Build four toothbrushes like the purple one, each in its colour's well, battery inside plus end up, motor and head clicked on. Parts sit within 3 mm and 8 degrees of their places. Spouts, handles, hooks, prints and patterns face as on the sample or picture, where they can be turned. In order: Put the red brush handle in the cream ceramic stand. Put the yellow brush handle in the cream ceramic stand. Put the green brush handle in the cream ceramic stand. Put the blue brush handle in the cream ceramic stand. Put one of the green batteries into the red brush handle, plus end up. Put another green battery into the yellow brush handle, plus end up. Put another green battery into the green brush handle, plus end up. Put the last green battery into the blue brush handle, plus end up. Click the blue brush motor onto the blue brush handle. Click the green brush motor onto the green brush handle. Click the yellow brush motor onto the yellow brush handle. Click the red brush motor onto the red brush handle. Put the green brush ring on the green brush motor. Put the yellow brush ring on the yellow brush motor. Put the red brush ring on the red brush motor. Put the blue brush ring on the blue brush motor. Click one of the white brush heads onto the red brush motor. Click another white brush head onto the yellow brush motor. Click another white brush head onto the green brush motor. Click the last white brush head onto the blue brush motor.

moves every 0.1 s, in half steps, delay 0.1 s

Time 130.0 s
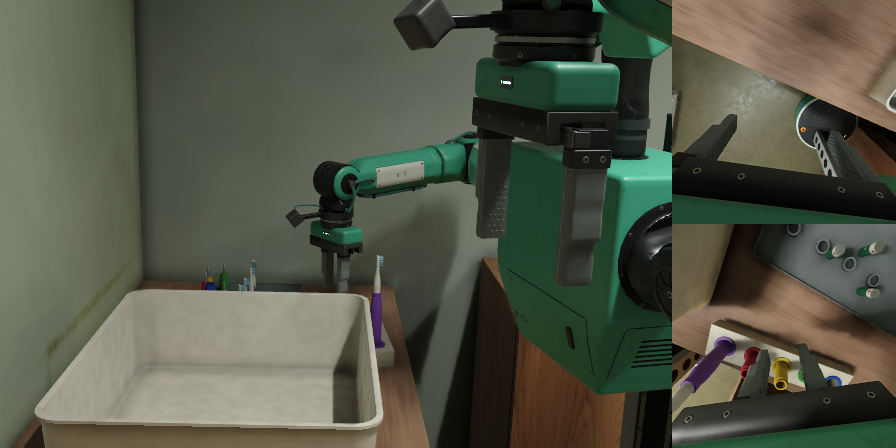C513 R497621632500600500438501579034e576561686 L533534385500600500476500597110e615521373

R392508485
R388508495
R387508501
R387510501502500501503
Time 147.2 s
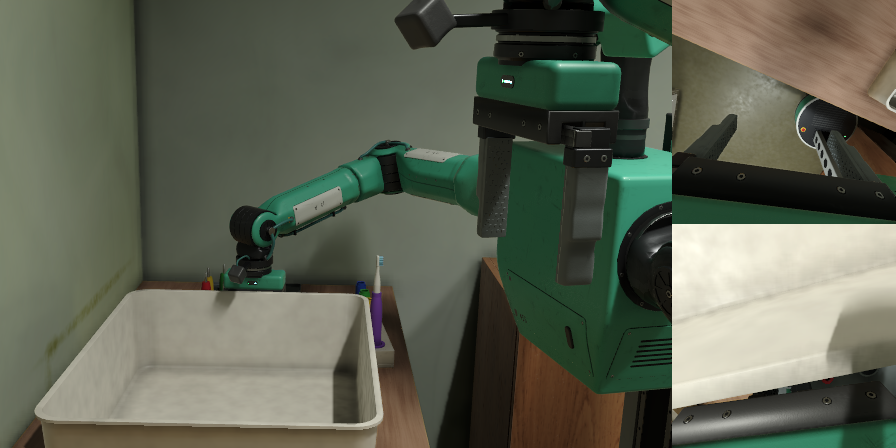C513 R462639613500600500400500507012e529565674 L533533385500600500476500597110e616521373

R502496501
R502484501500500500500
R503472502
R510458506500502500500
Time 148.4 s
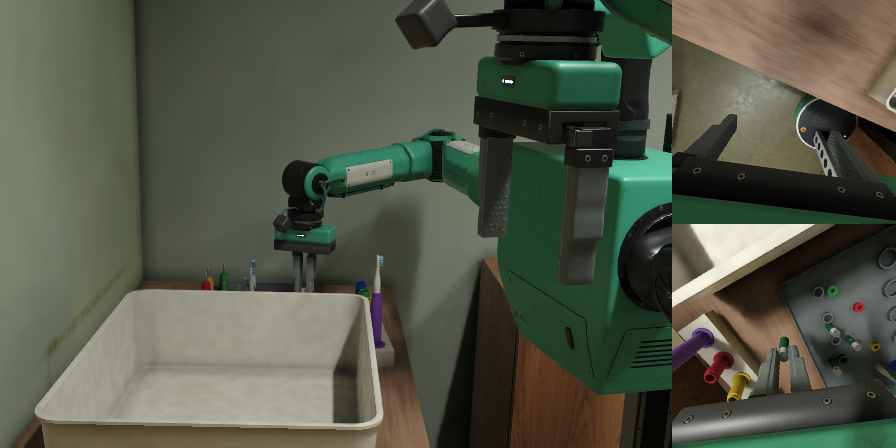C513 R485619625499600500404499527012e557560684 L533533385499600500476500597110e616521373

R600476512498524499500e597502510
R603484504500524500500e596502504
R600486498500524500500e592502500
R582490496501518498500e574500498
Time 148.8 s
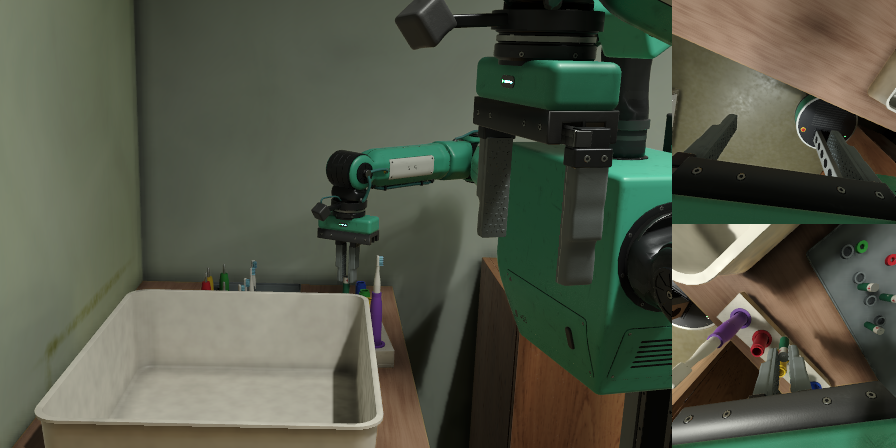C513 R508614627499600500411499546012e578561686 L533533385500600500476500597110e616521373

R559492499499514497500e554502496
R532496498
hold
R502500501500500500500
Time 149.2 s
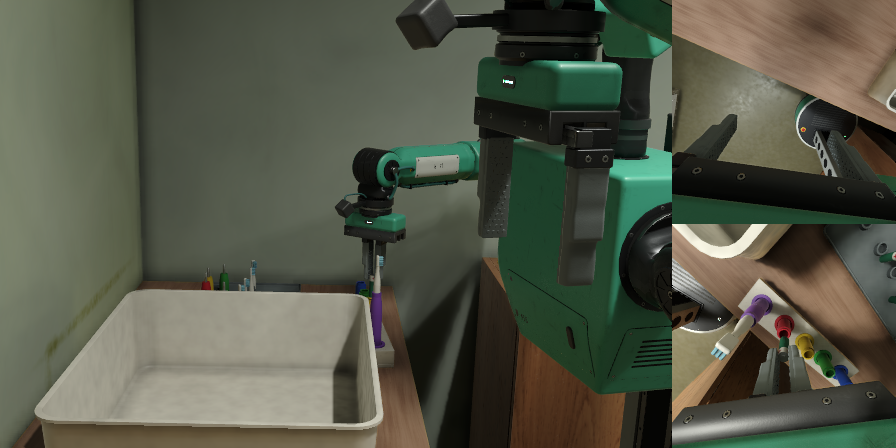C513 R519613626500600500415500553012e590561685 L533533385499600500476500597110e615521373

hold
R502502501
R503514499
R503526499
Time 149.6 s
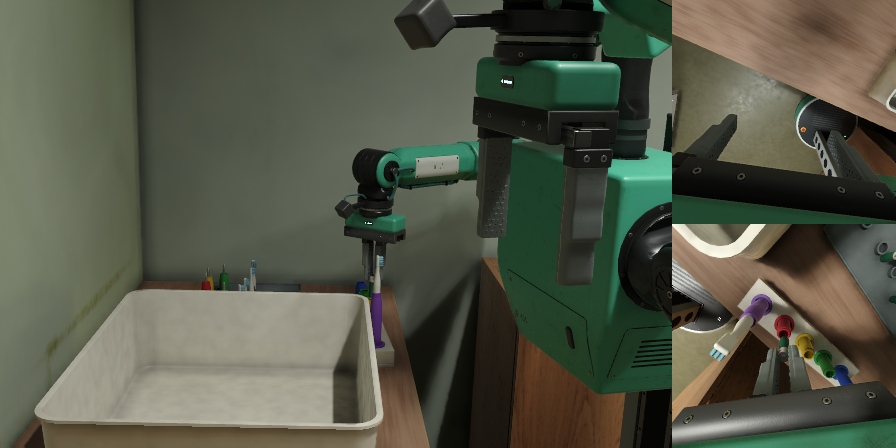C513 R519613627500600500415500553012e591561685 L533533385500600500476500597110e615521373

R502528501
R502528501
R500534500
R502542501
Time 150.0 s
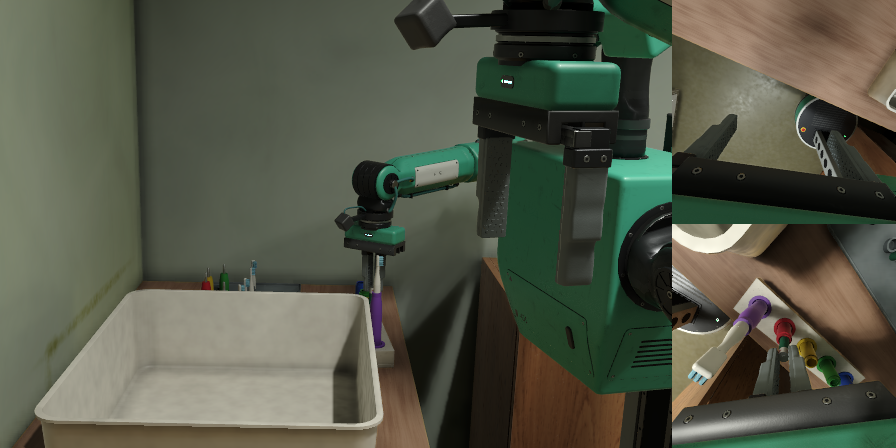C513 R519620627500600500415500553012e590560685 L533533385500600500477500597110e616521373

R502540501e495500501
R502532501e495506501
R502518501e496500500
Re497500501
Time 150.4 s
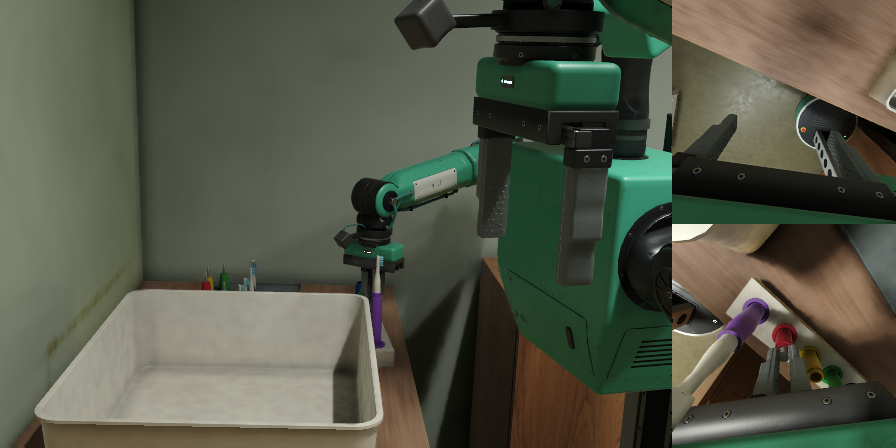C513 R518628627500600500415500553012e589560685 L533533385500600500477500597110e616521373

hold
hold
R502502501500500500512
hold
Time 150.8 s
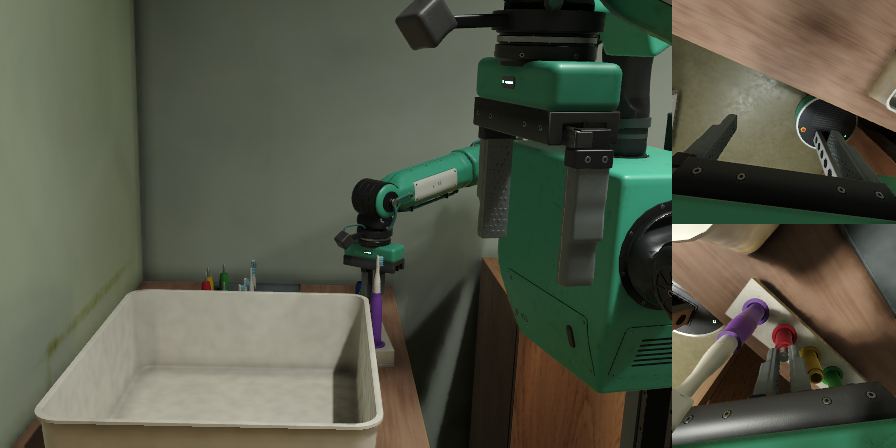C513 R518628627500600500415500553012e589560685 L533533385499600500476500597110e616520373

hold
hold
R503494499
R502474501
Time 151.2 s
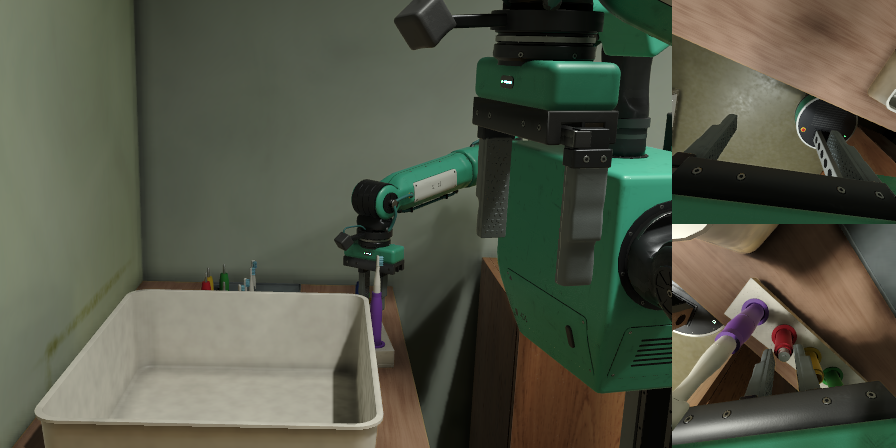C513 R518628627500600500415500553024e589560685 L533533385500600500476500597110e616520373

R494458506500502500500
R468468525500508500500
R441492543500514500500
R421512548500518500500
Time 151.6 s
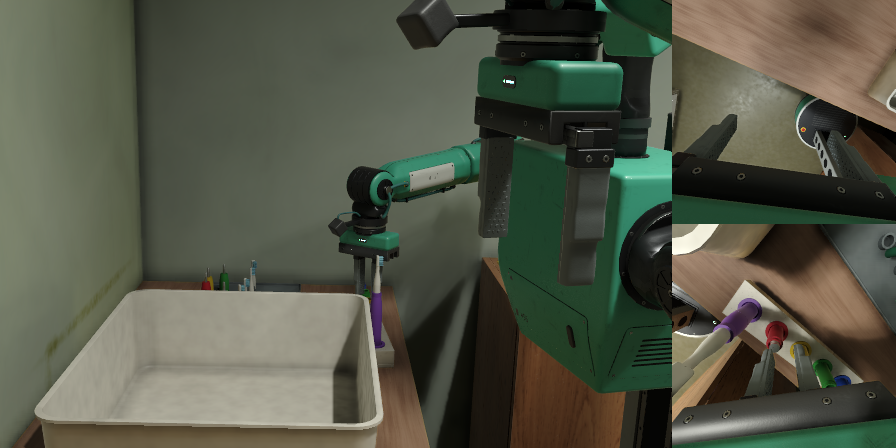C513 R514622630500600500417500556024e589560685 L533533385499600500476500597110e616520373

R412520540500520500503
R408524524500522500500e419506502
R407524506502522501500e409508499
R406524497501522503500e404506493
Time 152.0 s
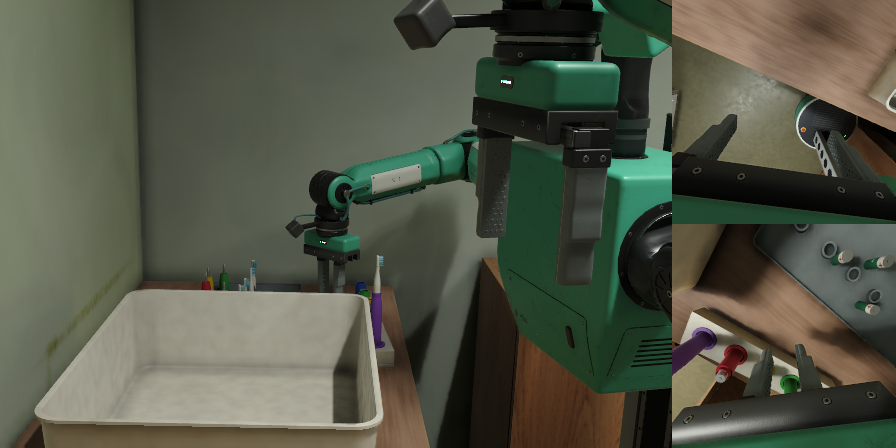C513 R496627637501600500427501568027e576560686 L533534385500600500476500597110e616521373

R404524493501522503500e404502488
R404524493501522503500
R409522491502520501500
R427518493500516500500
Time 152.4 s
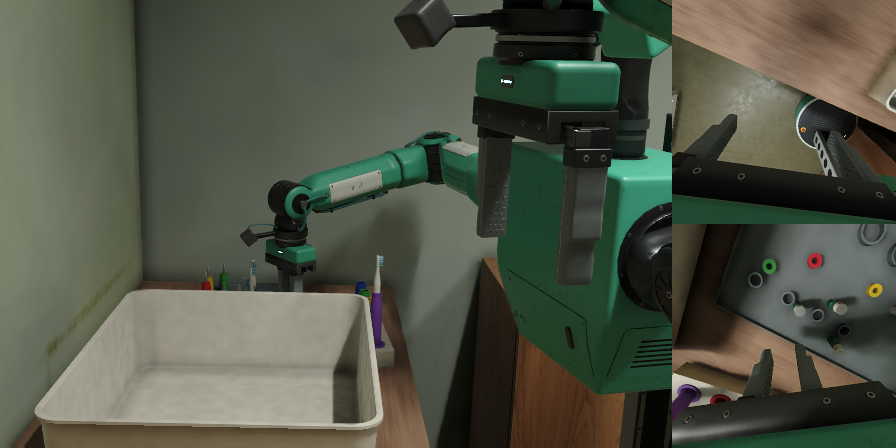C513 R475632636500600500438500579027e556561684 L533533385500600500477500597110e616521373

R448512497499512502500
R475504499501506503500
hold
hold
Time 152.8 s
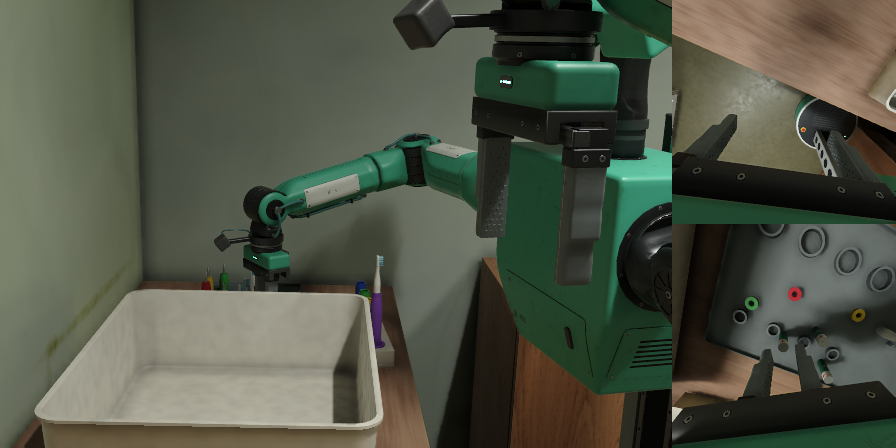C513 R465634636500600500444500583027e545562681 L533533385500600500476500597110e616521373

hold
R500510500
R501520498
R501524498
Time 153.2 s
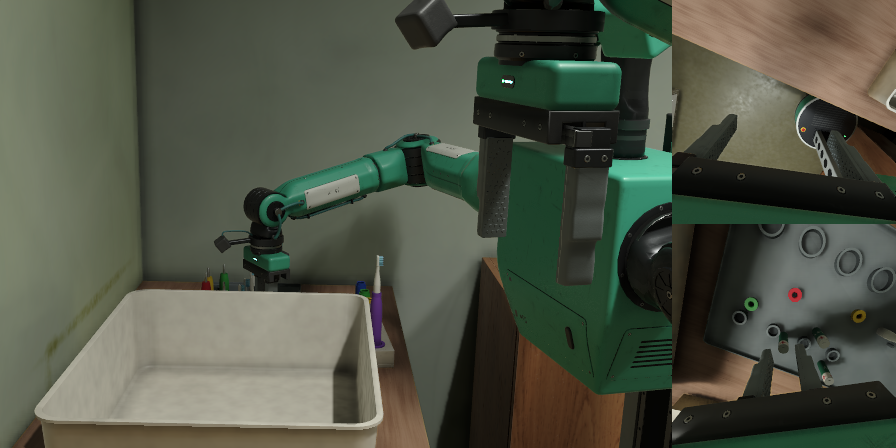C513 R465636636500600500444500583027e545562680 L533533385499600500476500597110e616521373

R501518498
hold
R502502501
hold
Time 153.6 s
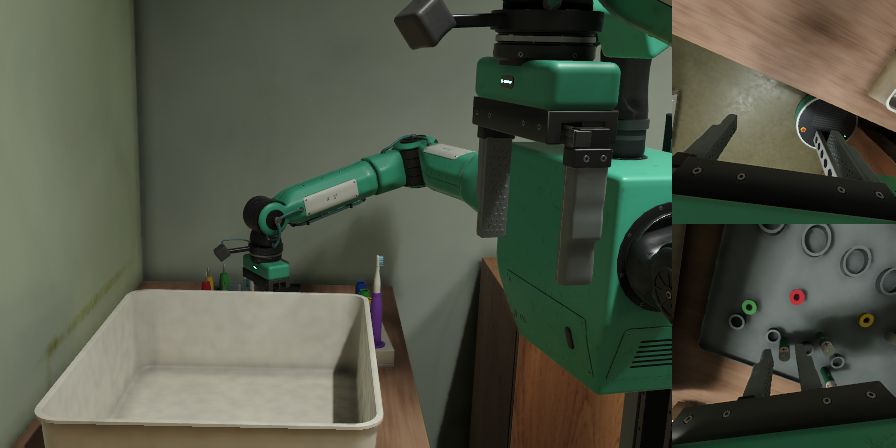C513 R465639635500600500444500583027e544562680 L533533385500600500476500597110e616521373

R502498501500500500482
hold
hold
hold
R503490499
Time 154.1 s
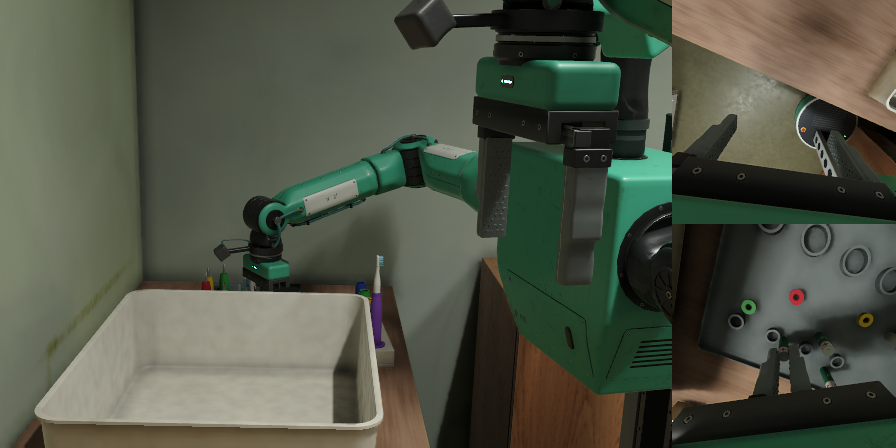C513 R465639635500600500444500583012e544562680 L533533385500600500476500597110e616521373

R503478499500500500496
R506460501
R513442501
R539438505
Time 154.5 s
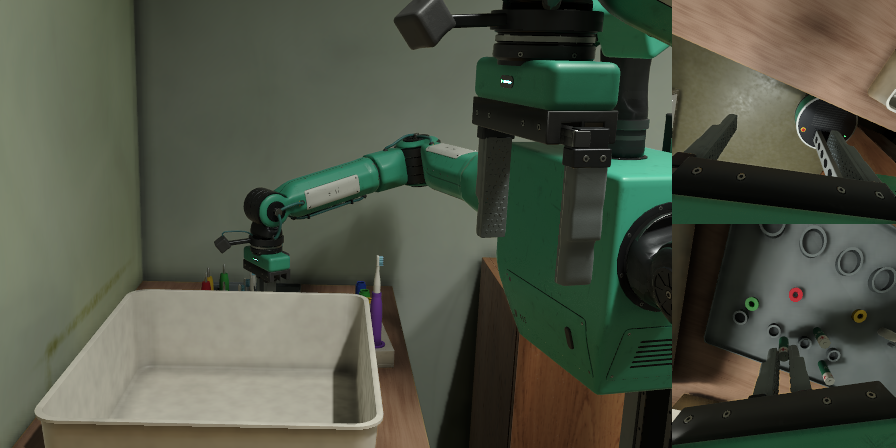C513 R466633636500600500444500583012e545562681 L533533385500600500476500597110e616521373

R575448508
R599462514e589498524
R607466514e599504518 Le497500501
R607468514e602506513
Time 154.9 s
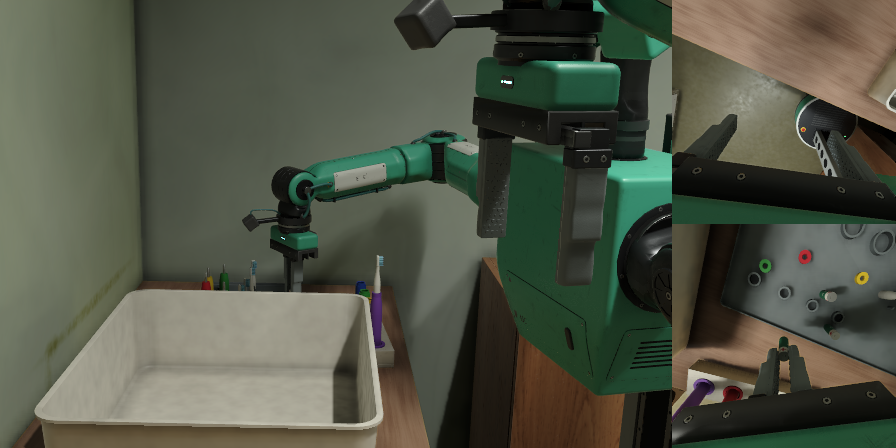C513 R479624637499600501444499583012e558561684 L533533385500600500477500597110e616521373

R606468511e605504508
R608468512
R607468514
R596472512
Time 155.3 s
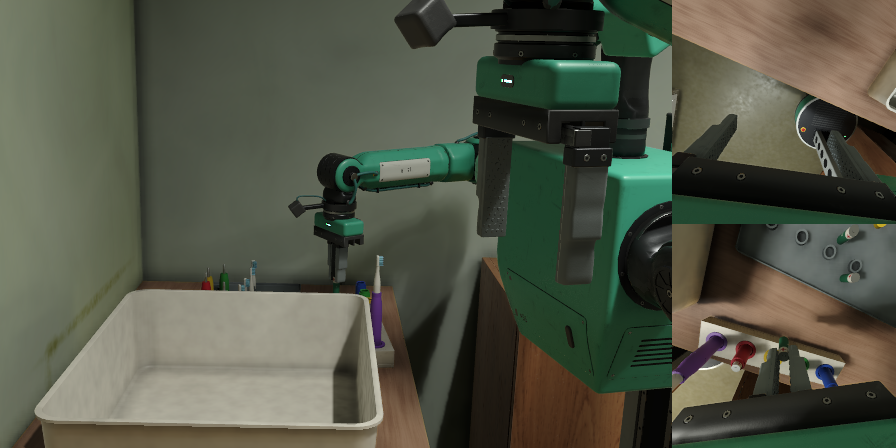C513 R504617639499600500444499583012e581562686 L533533385500600500476500597110e616521373

R575476508e577508489
R548484506
R521494504
hold
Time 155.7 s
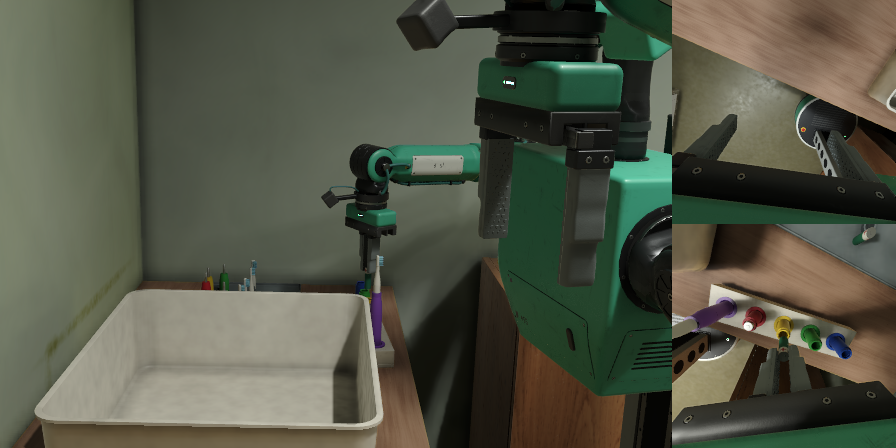C513 R517613641499600500444499583012e599563683 L533533385499600500476500597110e615521373

hold
hold
hold
hold
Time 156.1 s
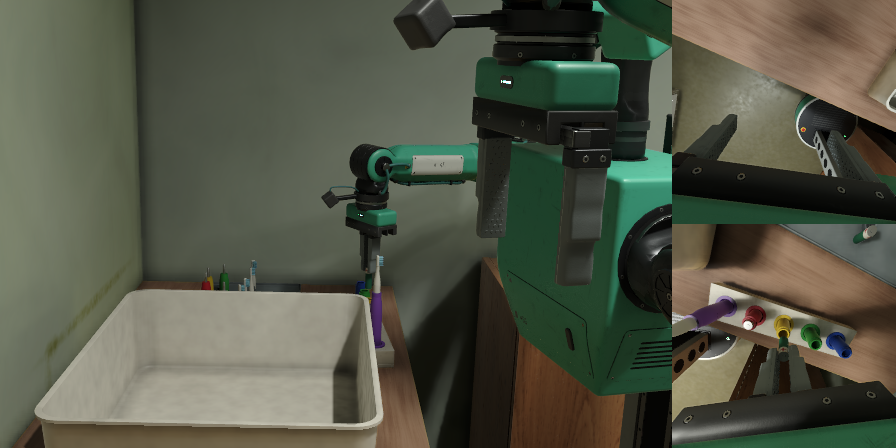C513 R517613641500600500444500583012e599563683 L533533385500600500477500597110e615521373

R503500502
hold
hold
hold
